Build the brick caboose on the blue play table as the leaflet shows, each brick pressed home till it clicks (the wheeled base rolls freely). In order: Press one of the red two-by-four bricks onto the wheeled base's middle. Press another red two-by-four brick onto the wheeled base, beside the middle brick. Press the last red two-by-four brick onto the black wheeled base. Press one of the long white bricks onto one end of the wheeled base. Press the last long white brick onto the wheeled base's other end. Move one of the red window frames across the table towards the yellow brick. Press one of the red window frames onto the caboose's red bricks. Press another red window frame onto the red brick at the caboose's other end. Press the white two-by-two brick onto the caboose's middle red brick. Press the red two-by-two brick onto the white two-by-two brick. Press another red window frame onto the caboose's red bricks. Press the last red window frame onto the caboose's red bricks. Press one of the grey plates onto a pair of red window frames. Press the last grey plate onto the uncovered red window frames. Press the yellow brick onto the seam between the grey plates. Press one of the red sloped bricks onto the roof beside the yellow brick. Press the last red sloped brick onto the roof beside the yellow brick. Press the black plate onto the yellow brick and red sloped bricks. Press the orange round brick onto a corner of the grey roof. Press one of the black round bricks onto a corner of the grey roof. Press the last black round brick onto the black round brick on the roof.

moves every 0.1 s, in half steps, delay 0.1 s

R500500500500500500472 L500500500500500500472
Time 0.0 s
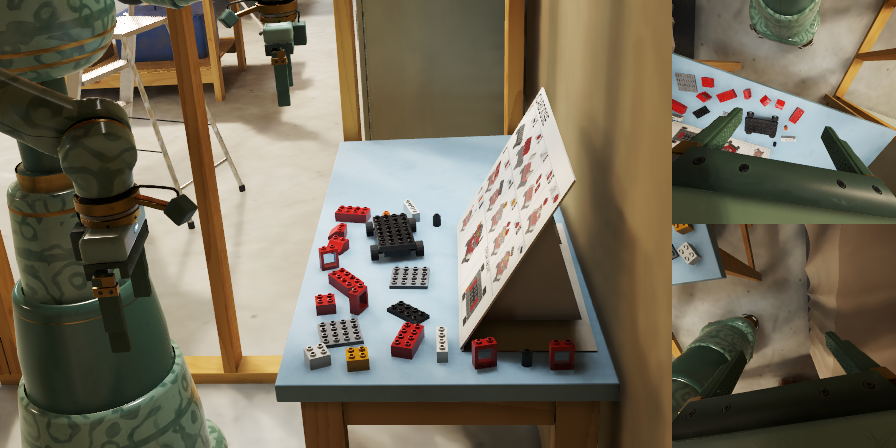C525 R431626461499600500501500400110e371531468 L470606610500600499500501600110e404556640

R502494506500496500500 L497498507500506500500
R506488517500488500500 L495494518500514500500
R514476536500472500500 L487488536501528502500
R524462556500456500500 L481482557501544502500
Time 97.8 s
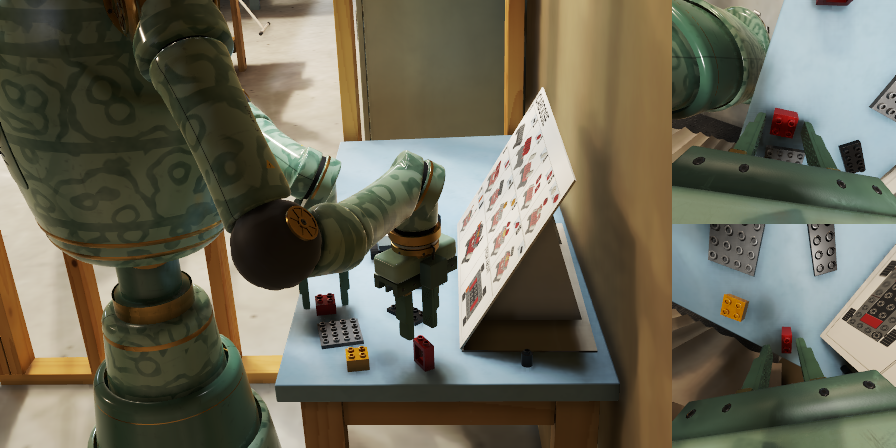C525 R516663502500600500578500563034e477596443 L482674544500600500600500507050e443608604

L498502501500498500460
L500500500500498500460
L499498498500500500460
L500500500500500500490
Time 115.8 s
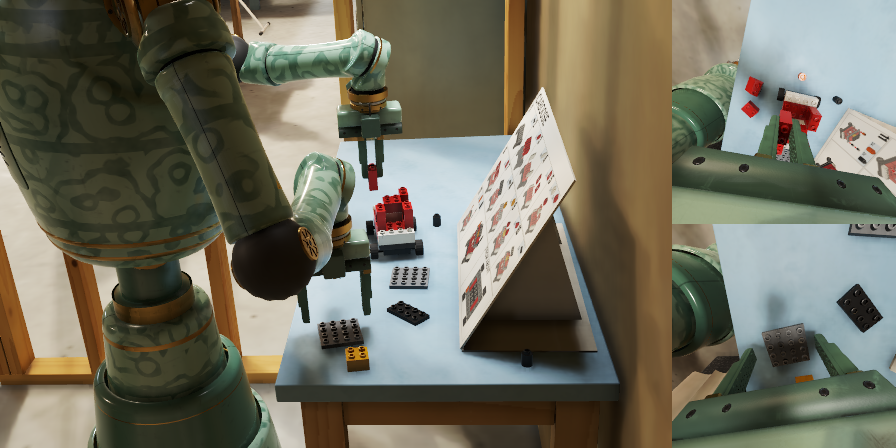C525 R487670527500600500599500512082e475607457 L506649608499600500600501504015e442598641

L498534501
L502522499
L505514497
L505506497
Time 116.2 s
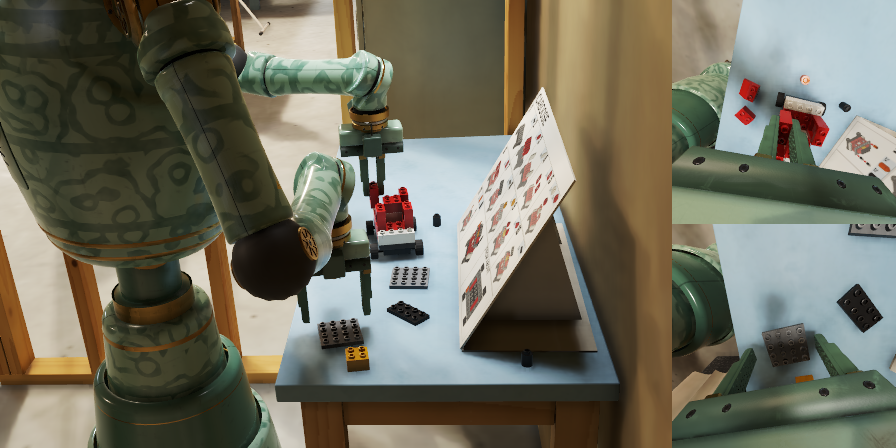C525 R487670527500600500599500512082e475607457 L506656608499600500600501504015e442599639

L502502499
hold
hold
L500502500
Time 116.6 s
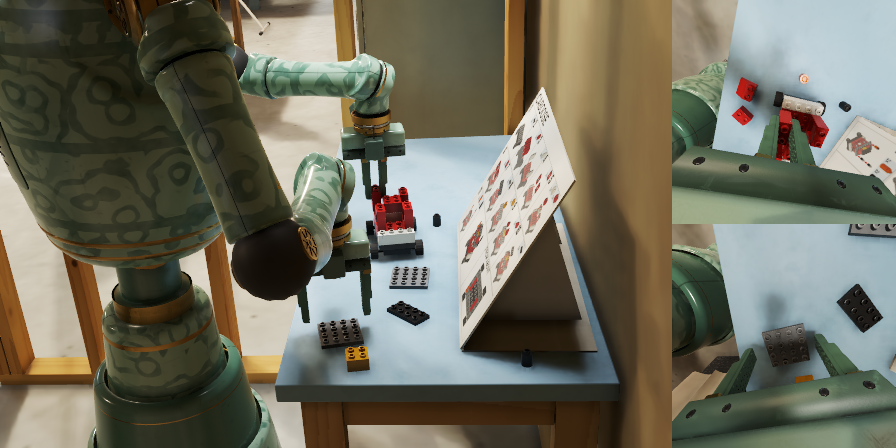C525 R487670527500600500599500512082e475607457 L506656607499600500600501504015e442599639

L503504501
L503506498
L502504499
L500504500
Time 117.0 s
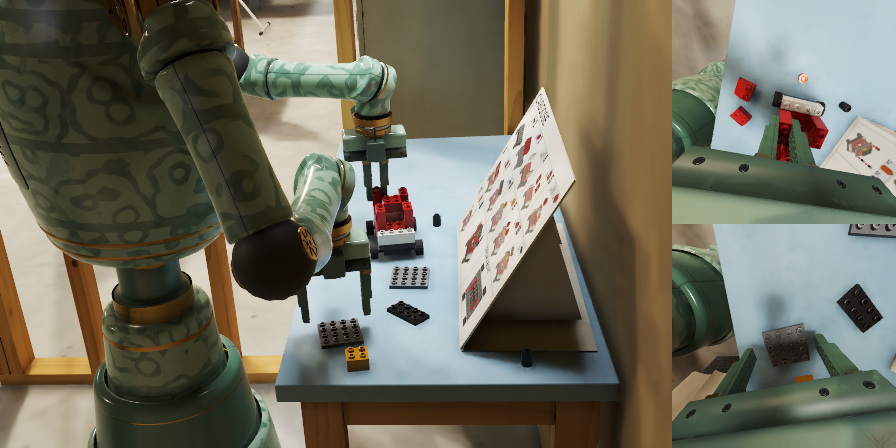C525 R487670527500600500599500512082e475607457 L507657607499600500600501503015e442600638

L500504500
hold
L503504501
L501510502
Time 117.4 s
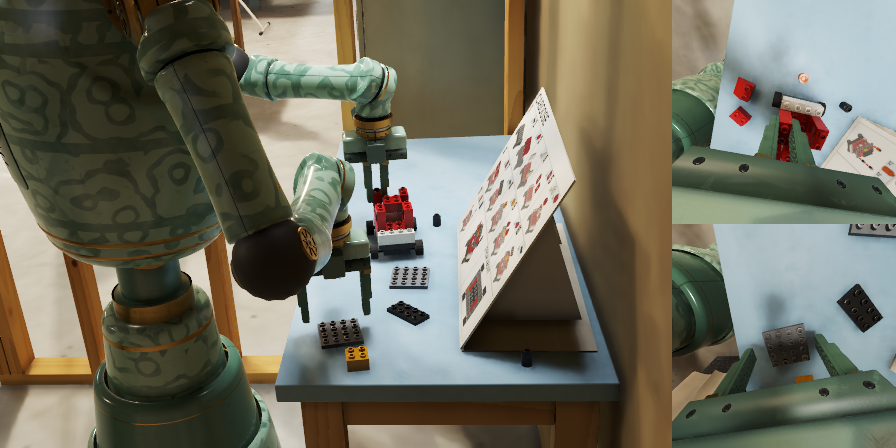C525 R487670527500600500599500512082e475607457 L507658607499600500600501503015e442600638

L499514503502500499500
L498514501
R500500500
L499510498
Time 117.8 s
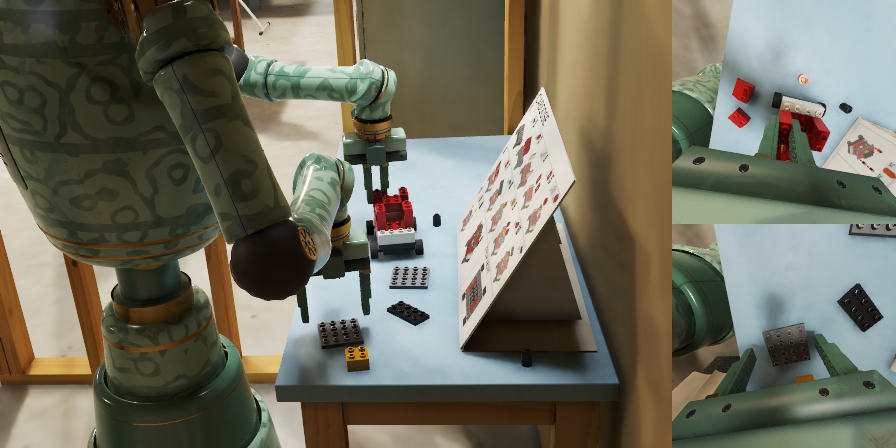C525 R487670527500600500599500512082e475607457 L507659607500600501600500503015e442600638

L499506498
L499504498
hold
hold
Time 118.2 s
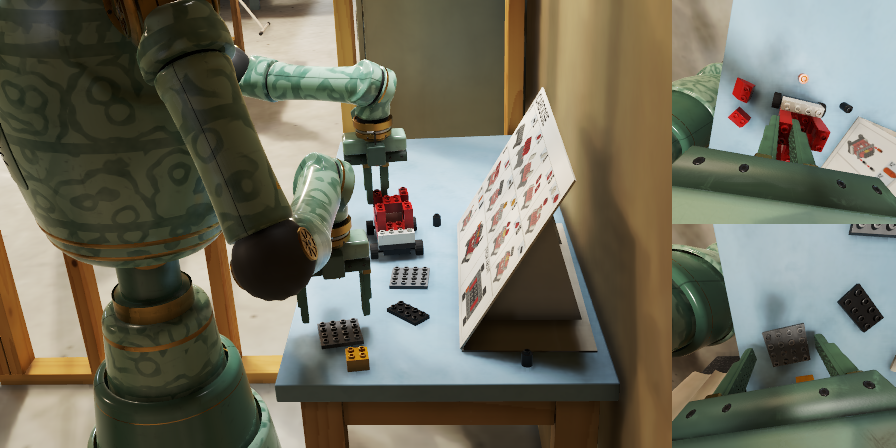C525 R487670527500600500599500512082e475607457 L507659607500600501600500503015e442600638

hold
R502508499
R504516500
R504522500
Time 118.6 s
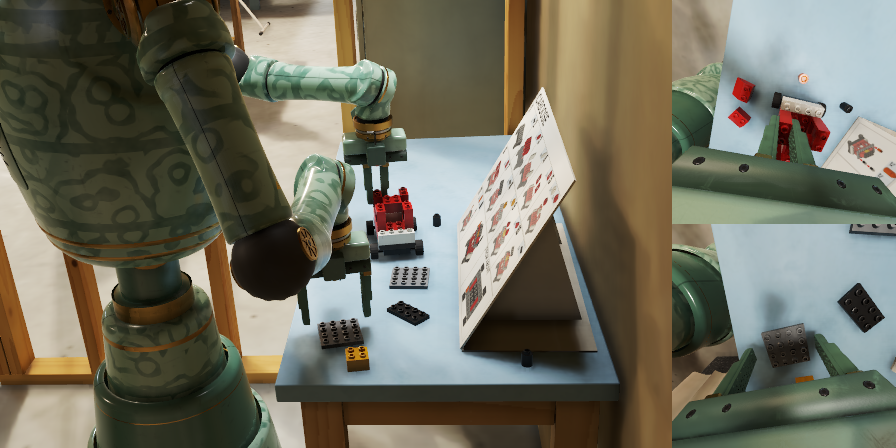C525 R487672527500600500599500512082e474607457 L507659607500600501600500503015e442600638

R502524499
R500520500500498500500
R500514500
hold
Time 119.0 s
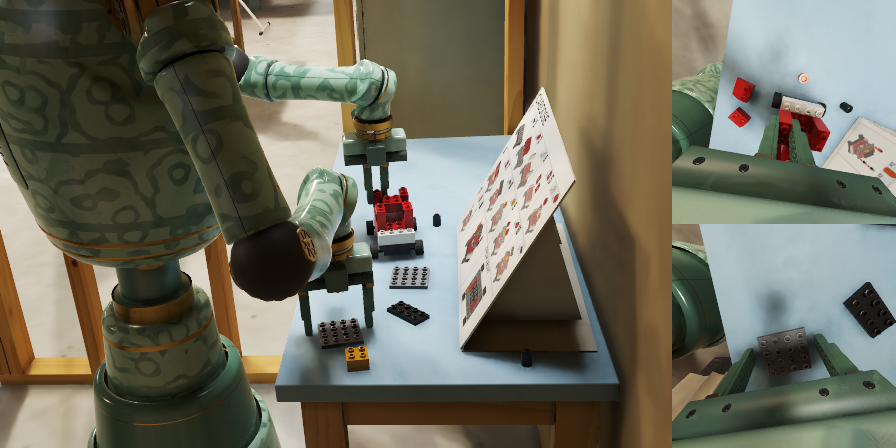C525 R488676527500600499599500512082e474608458 L507659607500600501600500503015e442600638

R500502500
hold
R500500500500500500460 L498504501498500501520
R500500500500500500460
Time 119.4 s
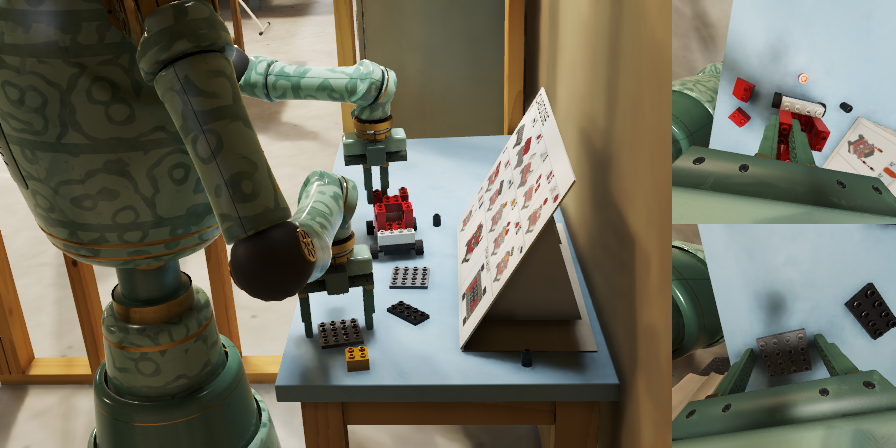C525 R488676527500600500599500513081e474608458 L507659607499600501600501503025e442600638

R500500500500500500460
R500500500500500500490
R500500500500500500490
R500500500500500500490
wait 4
R498480501 L500482500
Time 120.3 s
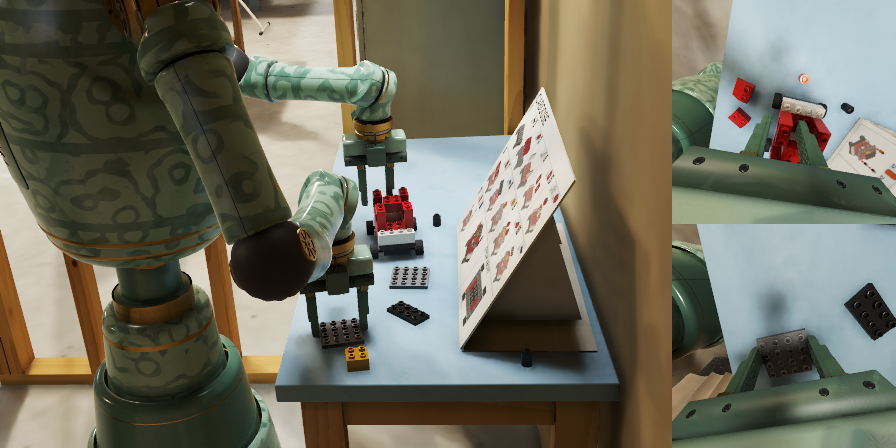C525 R488677527500600500599500513063e474608458 L507659607499600500600501503035e442600638

R503456508 L500464500e502496503
R513432532500502500500 L497450499
R524416560 L491446496500502500540
R533406590498504501500 L470462490500506500540
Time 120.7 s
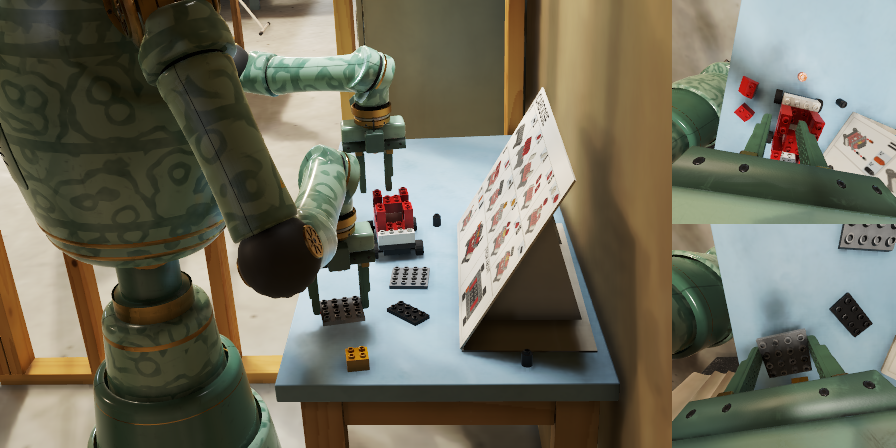C525 R491661536500600500599500511063e478608463 L506648607500600500600500502052e442598640

R540410607498504501500 L443490481500510500540
R544430614500504500500e550504624 L415518471501514502515
R545454616500504500500e540496624 L399538464500516500500
R544478614502504499500 L399556464500518500500
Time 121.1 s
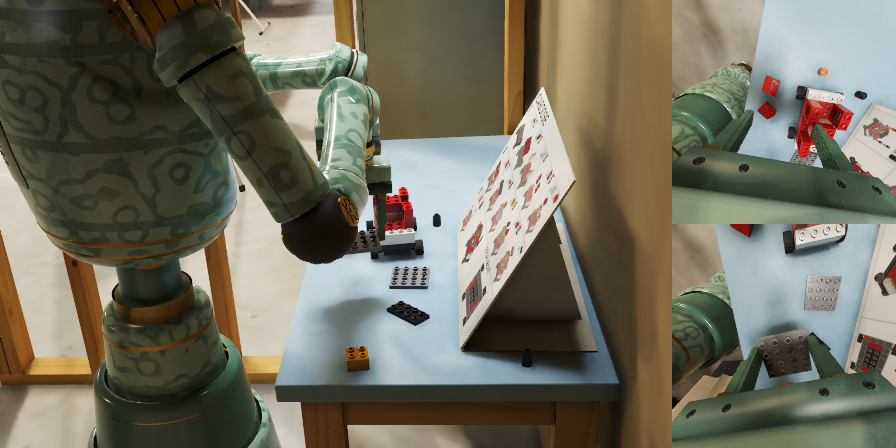C525 R500649557499600499600501508063e488609488 L490652601500600501600500493082e432602644

R544492614502504499500 L408564466498516501500
R544498614502504499500 L436552477498512501500
R543500610502504499500 L464534487
R538504597503504498500 L484516494
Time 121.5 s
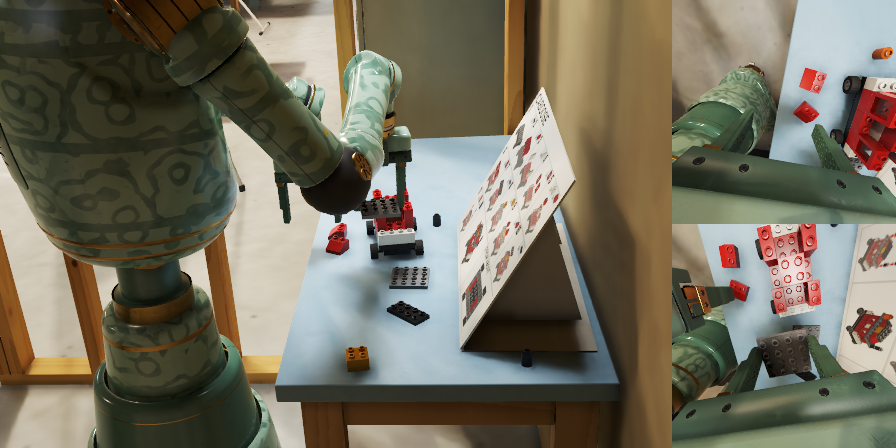C525 R509648581499600498600501505063e492603513 L476663596500600500599500485082e421606644

R529508576
R518516543
R508524516
R504518502
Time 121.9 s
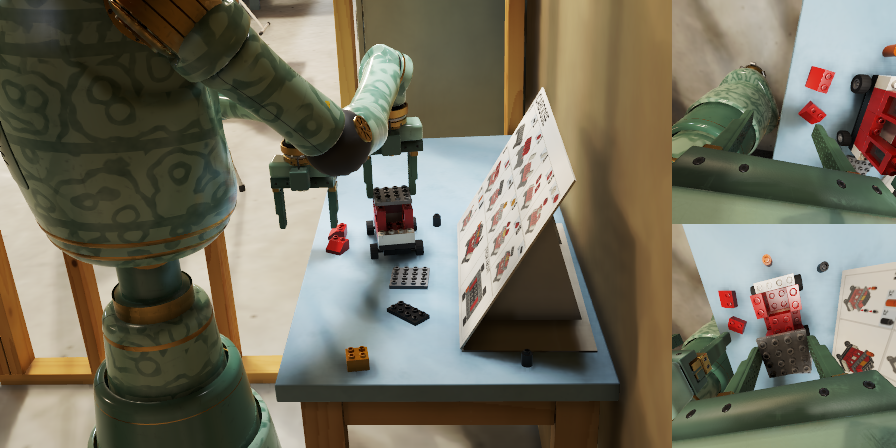C525 R513652592500600499600500504063e493599523 L475663596500600500599500485082e420606643

hold
hold
R499502498
hold
R500502500
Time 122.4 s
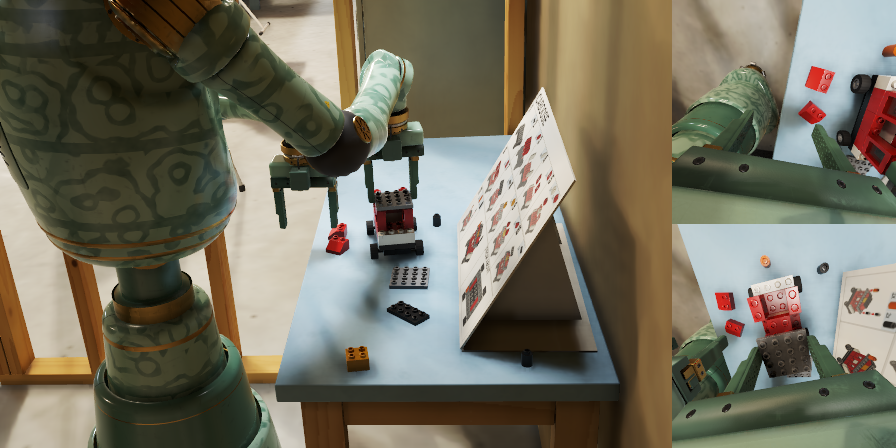C525 R513652592500600500600500504063e493599523 L475663596500600500599500485082e420606643

R499504503
R500506504499500498500
R501504502
R500502500
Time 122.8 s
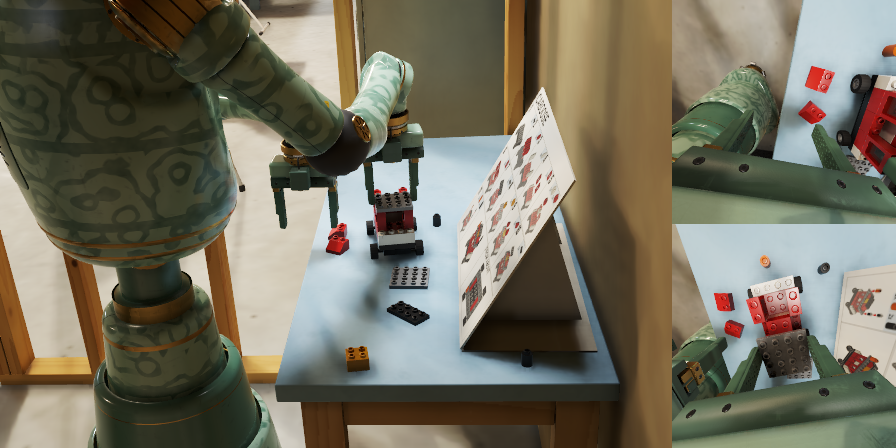C525 R514653593500600499600500504063e492598524 L475663596500600500599500485082e420606643

R500504500
R500504500
R502506499
R502514499
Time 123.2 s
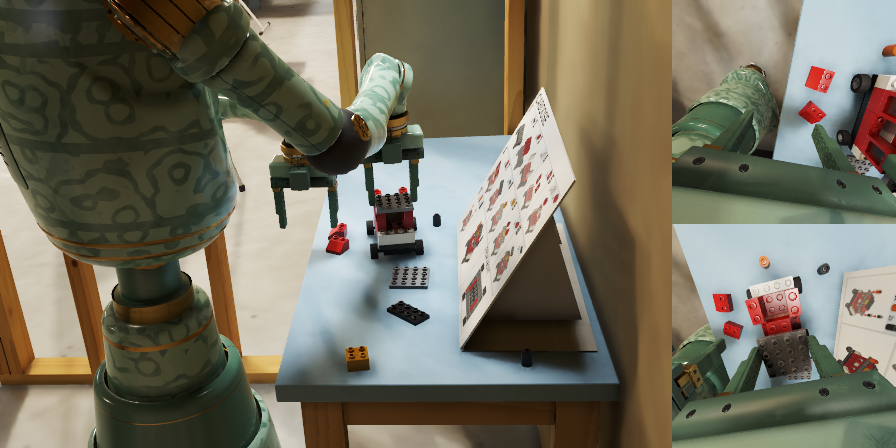C525 R514654593500600499600500504063e492598524 L475663596500600500599500485082e420606643

R502520496 L500500500
R501524494
hold
R500512496
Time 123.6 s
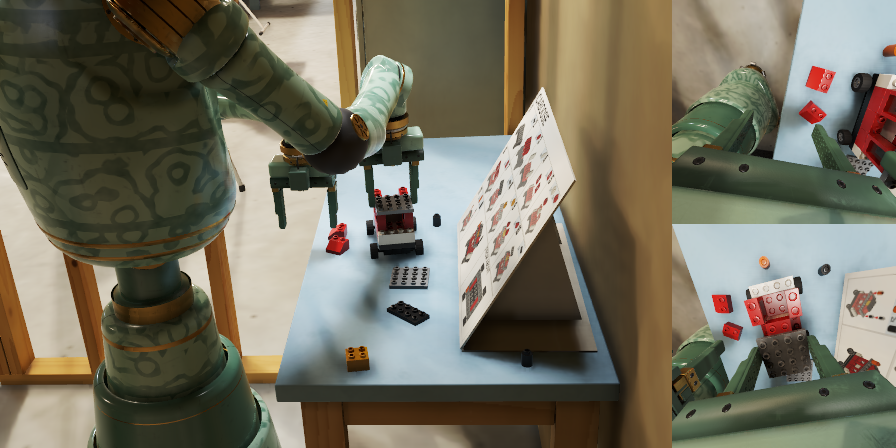C525 R514654593501600500600499504063e492598524 L475663596500600500599500485082e420606643

R501506497
R501504497
hold
hold
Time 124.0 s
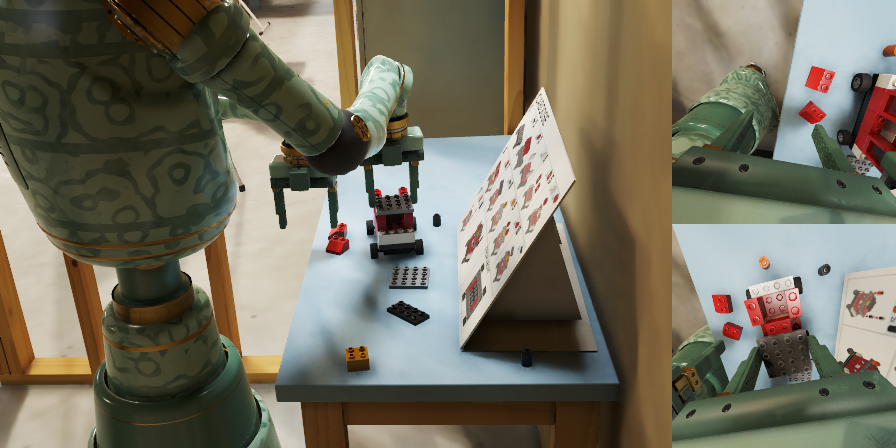C525 R514654593501600500600499504063e492599524 L475663596500600500599500485082e420607643

hold
hold
R500500500500500500500
hold
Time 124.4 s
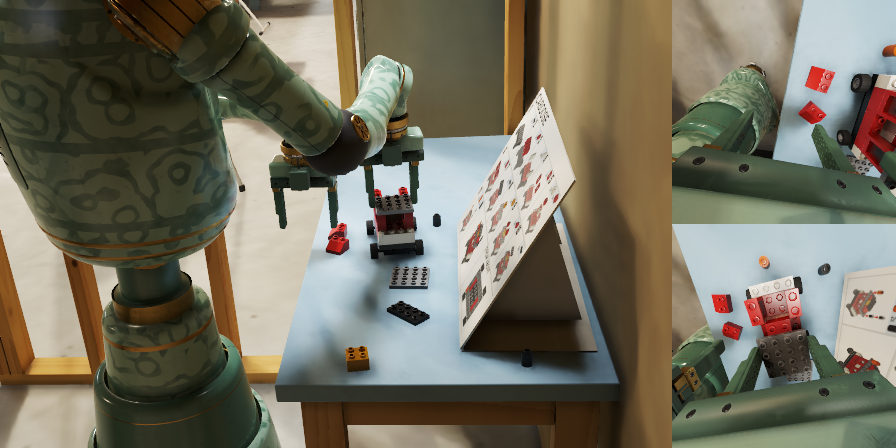C525 R514654593501600500600499504063e492599524 L475663596500600500599500485082e420606643

hold
hold
R500500500500500500520
hold
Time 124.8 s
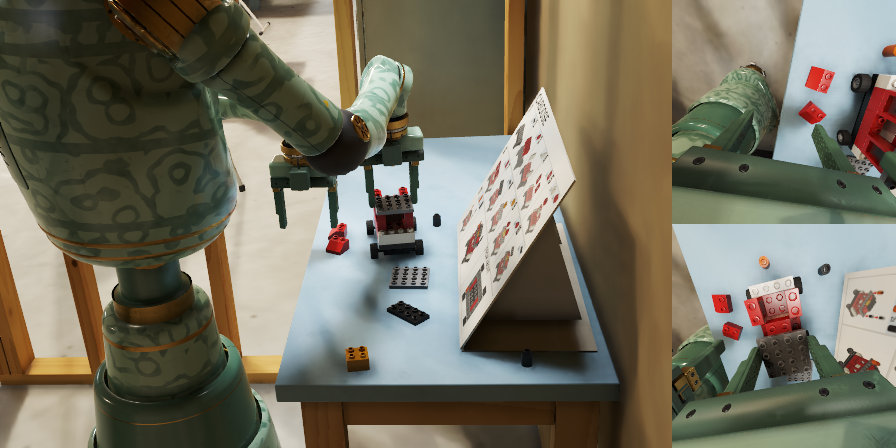C525 R514654593501600500600499504063e492599524 L475663596500600500599500485082e420606643

hold
hold
R499492498
R499478498
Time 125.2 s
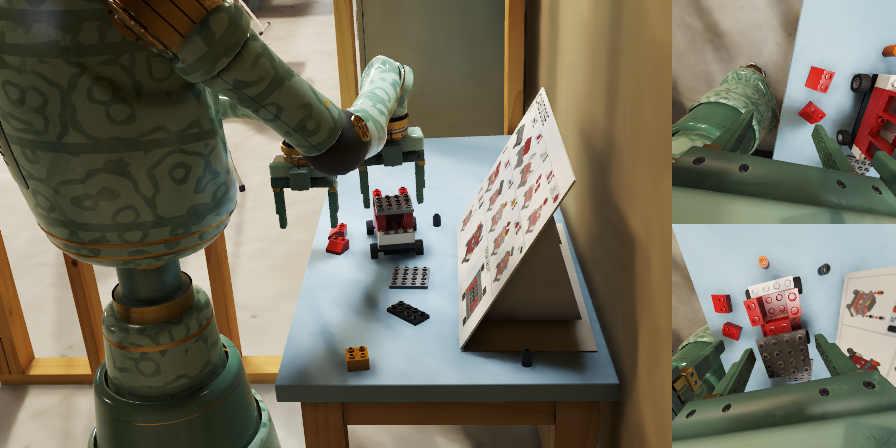C525 R514654593501600500600499504083e492599524 L475663596500600500599500485082e420606643

R498468494
R497460488
R494464468
R486480438498500501500
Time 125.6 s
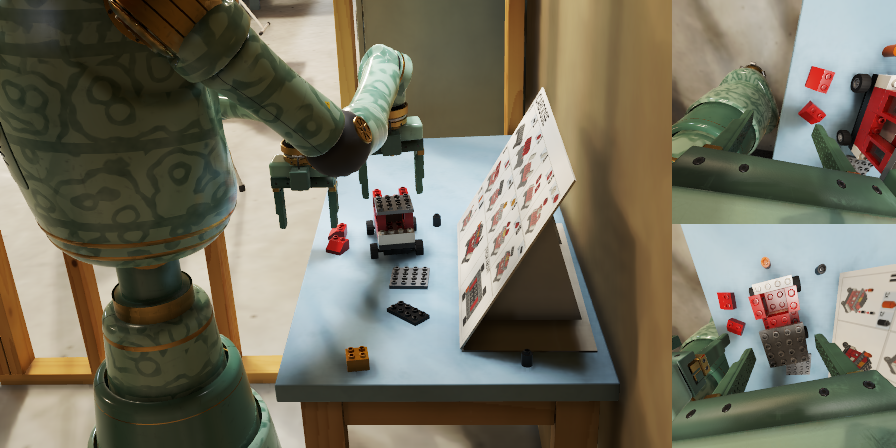C525 R513647591501600500600499504083e493600521 L475663596500600500599500485082e420606643

R479496411498500501467 L502496496
R476502395 L509486492
R476502387 L522472482
R475502386 L537456469
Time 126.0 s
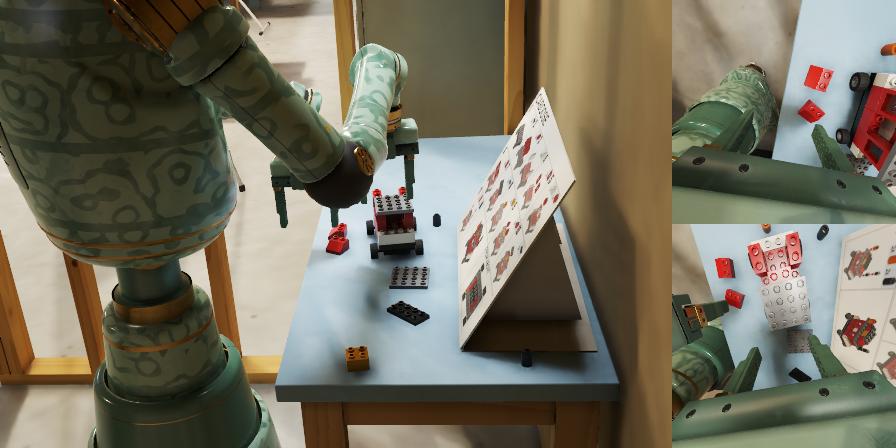C525 R509646572501600500600499504050e492607500 L477661595500600500599500485082e423606642

R475502386 L550446456
R474502384e483504388 L559442448
R474508384498498501500e473498389 L563454446
R474518384e462494387 L565486445
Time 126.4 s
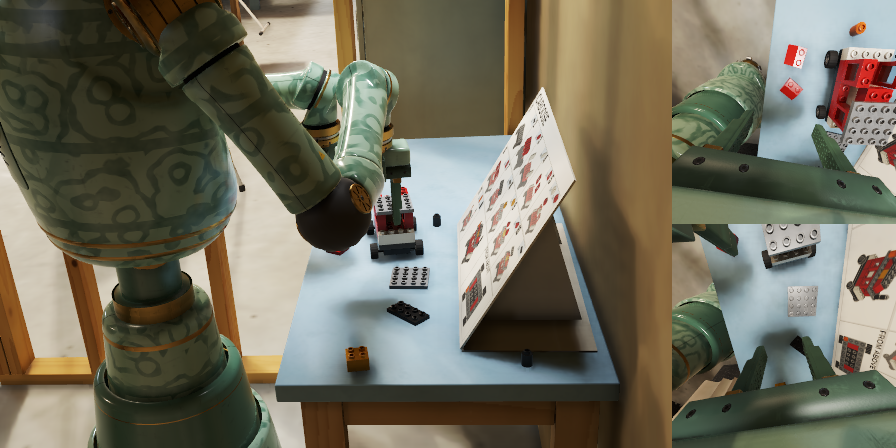C525 R503646545501600500600499505050e488608476 L490649584500600500599500485082e439604634

R476532387e451488389 L565518445
R475554386e439482389 L565540445500502500500
R476570387498498501500e437470393 L565550445
R475574390e443460403 L563556446
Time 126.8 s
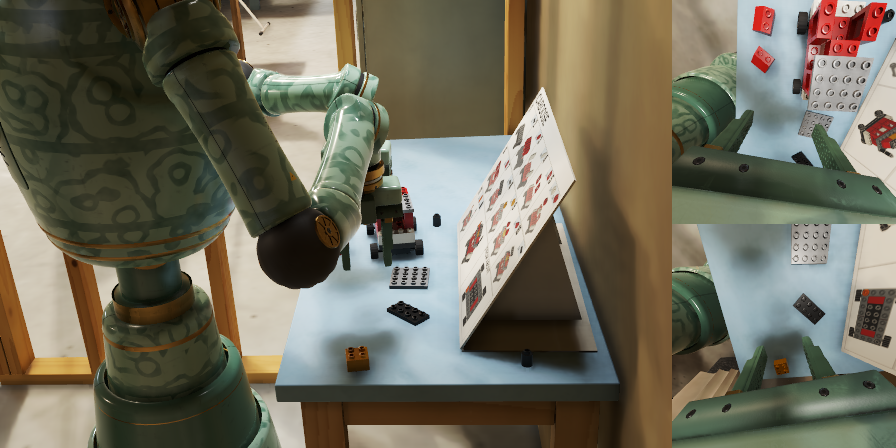C525 R499655524500600500600500505050e476604452 L502655574498600500599502484082e449603619

R478566402 L561556450
R484546430 L553552457
R491528456 L541542467
L525530480
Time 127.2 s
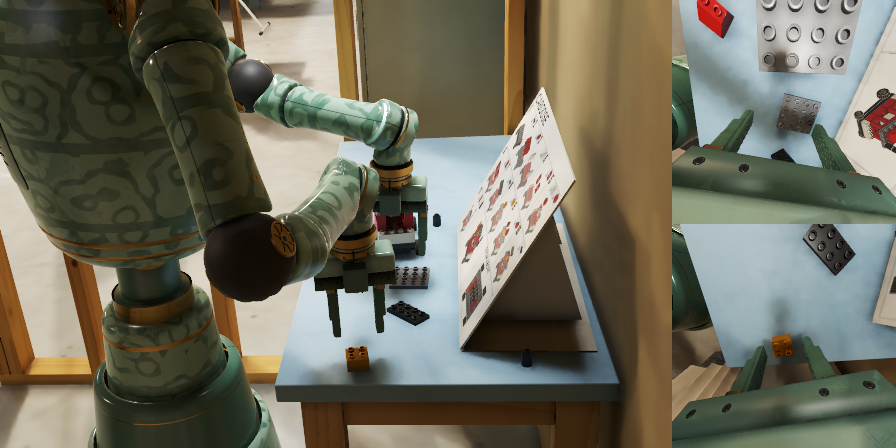C525 R495667506500600499600500506050e469596439 L514666563498600500599502484082e457598603

R498502497 L512518493
hold
L500502500
hold
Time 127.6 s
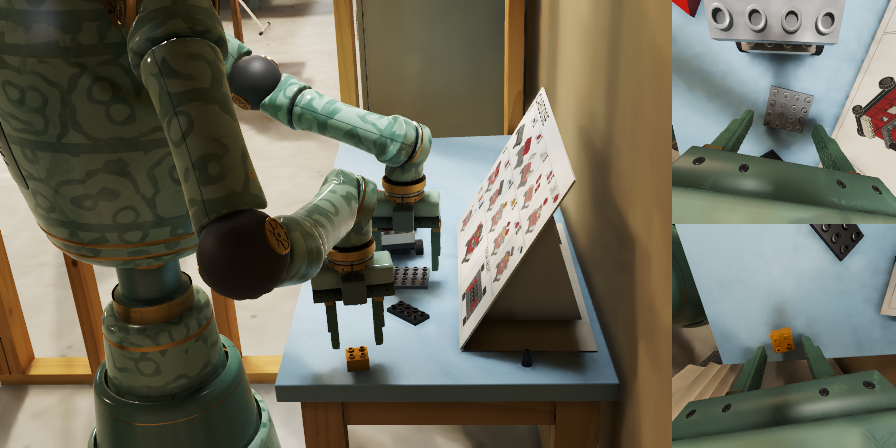C525 R494668504500600499600500506050e469596439 L517669562499600500599501484082e458597600

L500500500
L501502502
L502510499
L503518498500502500500
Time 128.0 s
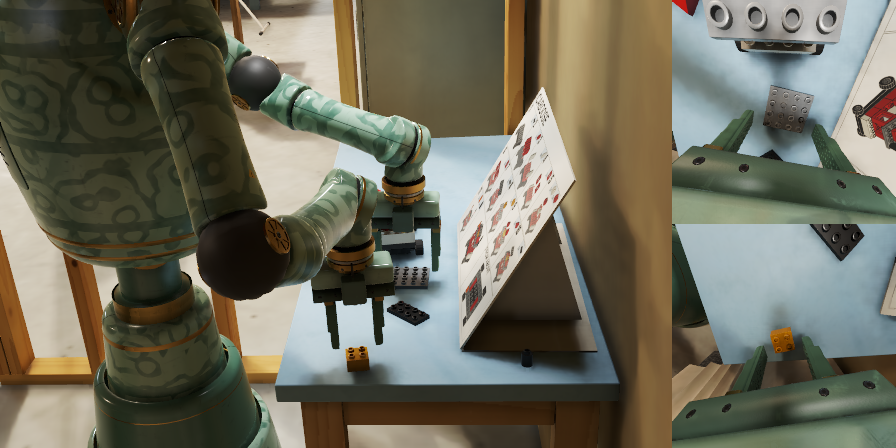C525 R494668504500600499600500506050e469596439 L517670562500600500599500484082e459596599

L503522498
L501522497
L498518501
L498512501
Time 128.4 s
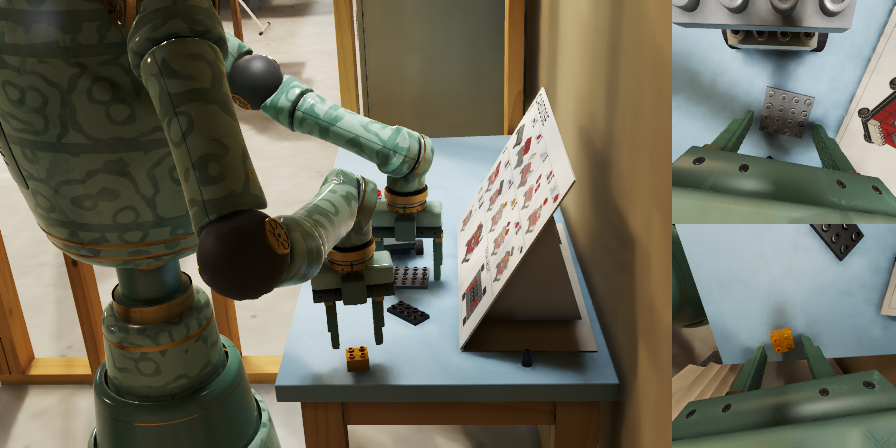C525 R494668504500600499600500506050e469596439 L517675561499600500599501483082e459595596

hold
L499502498
L500500500500500500460
L500500500500500500460
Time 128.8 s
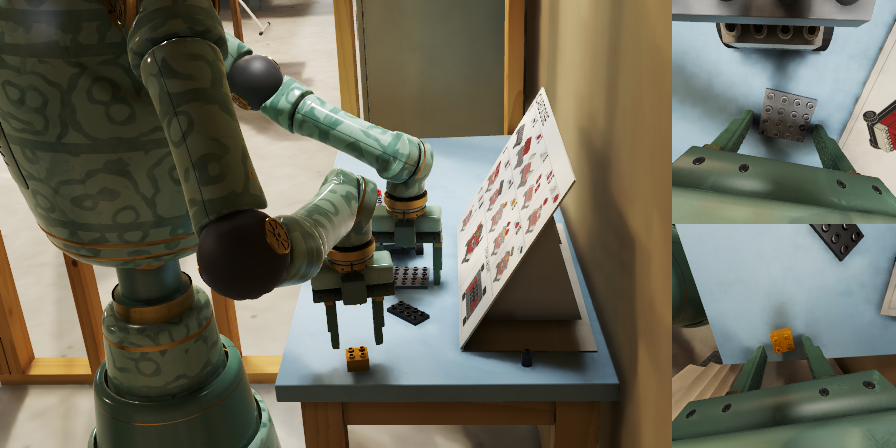C525 R494668504500600499600500506050e469596439 L517676561500600500599500483082e459595595

L500500500500500500460
L500500500500500500490
L500498500500500500490
L498498501500500500490
L498500501
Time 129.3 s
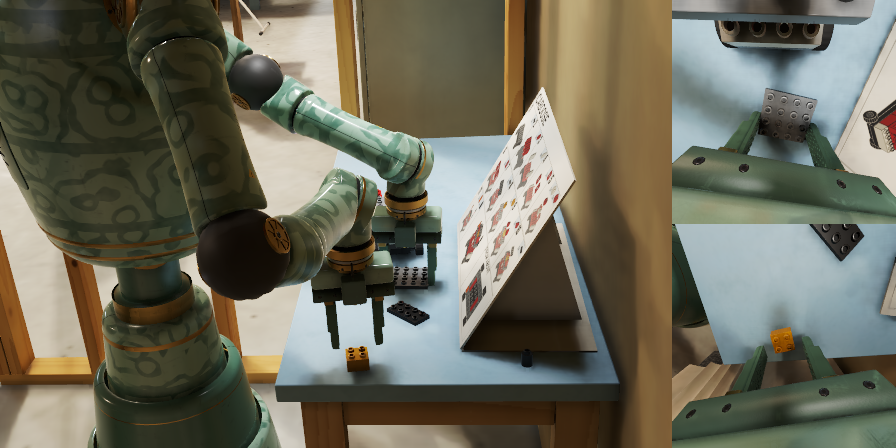C525 R494668504500600499600500506050e469596439 L517676561499600500599501483063e459595596

hold
hold
hold
hold
L500478500
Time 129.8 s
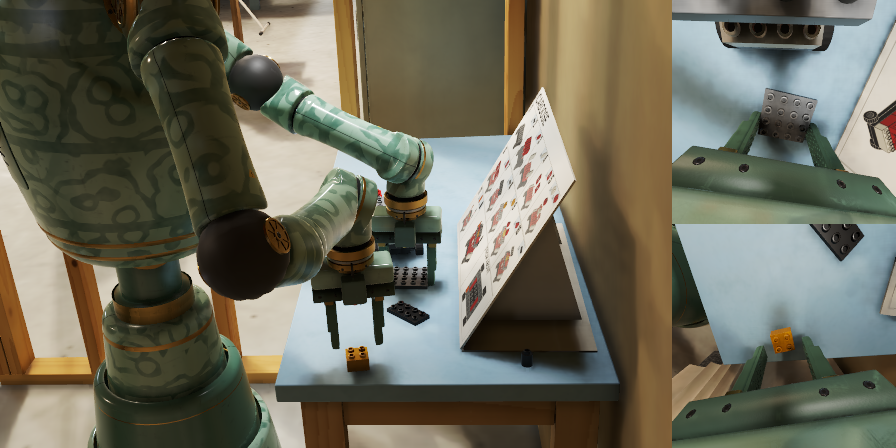C525 R494668504500600499600500506050e469596439 L517676561499600500599501483063e459595595

L500456500
L500432500
L499414503
L497404518500498500500
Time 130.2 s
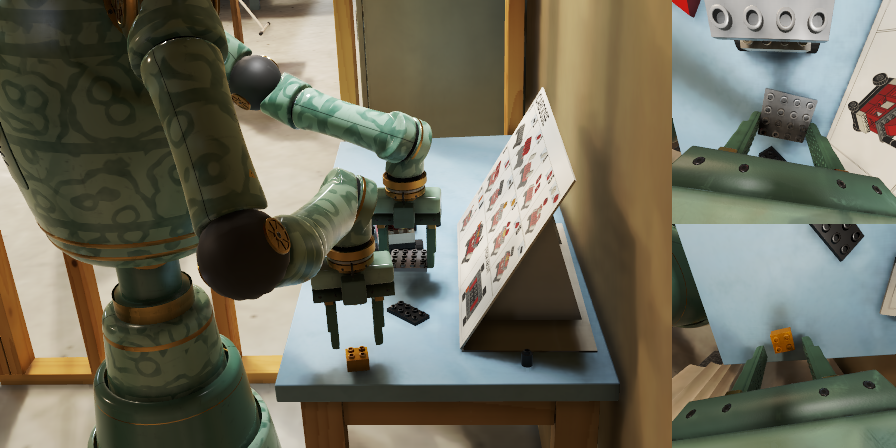C525 R494668504500600499600500506050e469596439 L517663561500600500599500483063e458597602

L497410540500494500500
L493432575501490502500e494500570
L491454605501486502500
L489478621499484503500
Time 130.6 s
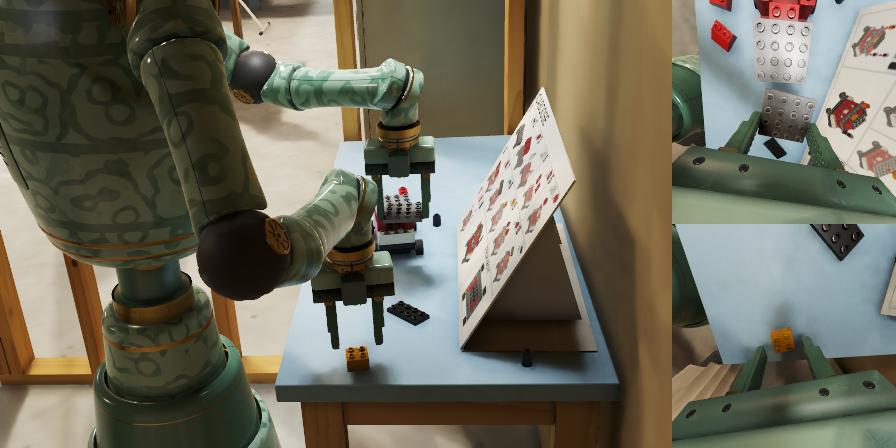C525 R494668504500600499600500506050e469596439 L516648576501600500599499490063e456598617

L488492623499484503500
L488500619501486502500
L489504606503488501500
L492514574500490500500
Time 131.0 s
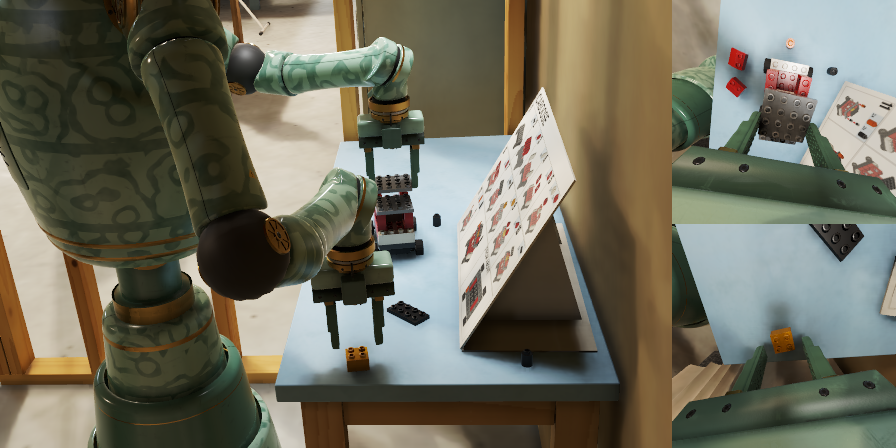C525 R494668504500600499600500506050e469596439 L514647601500600500600500500063e449597633

L496520538500494500500
L498520511
L500514496
hold
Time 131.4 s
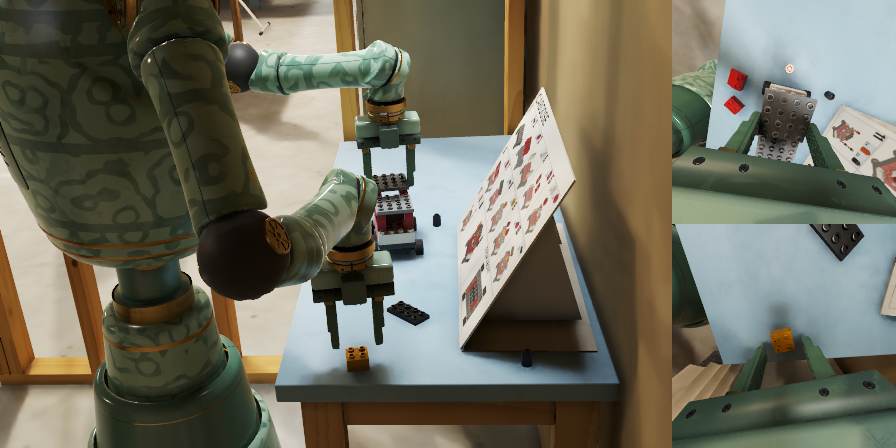C525 R494668504500600499600500506050e469596439 L513651605500600500600500503063e447598634

hold
hold
L498504497501500502500
L498506494
L501506494
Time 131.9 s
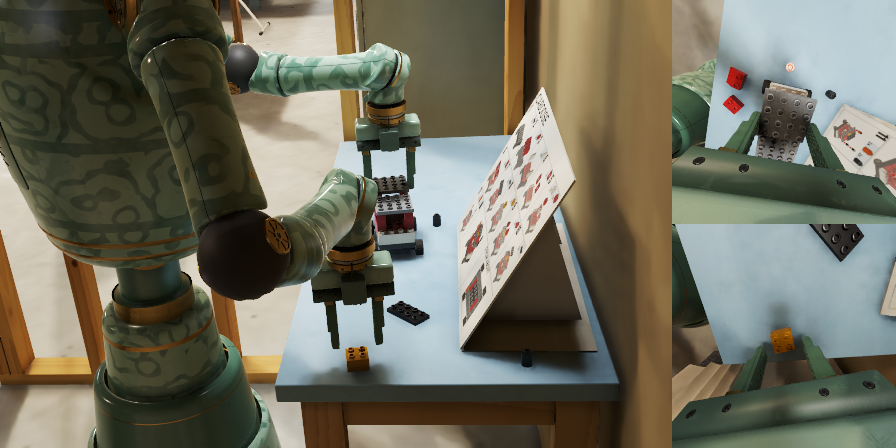C525 R494668504500600499600500506050e469596439 L513652604499600500600501503063e448599633

L501504497
L499502498
L499502498
L502504499
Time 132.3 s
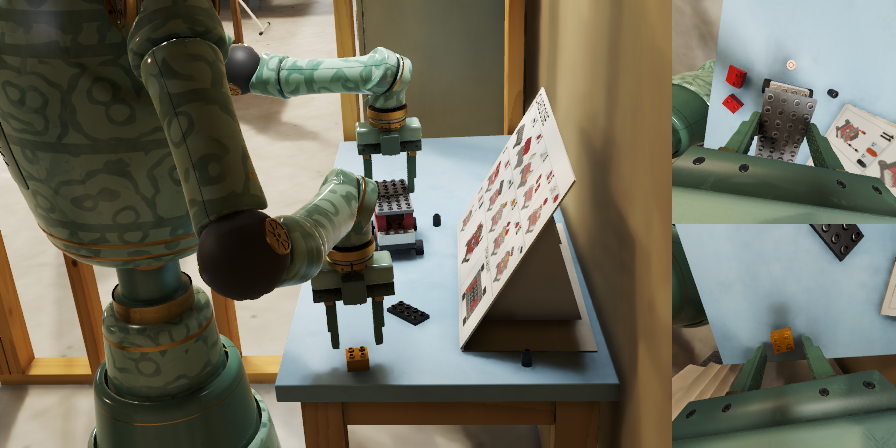C525 R494668504500600499600500506050e469596439 L513653603499600501600501503063e448599633

L503506501
L501512502
L501520502
L500524500
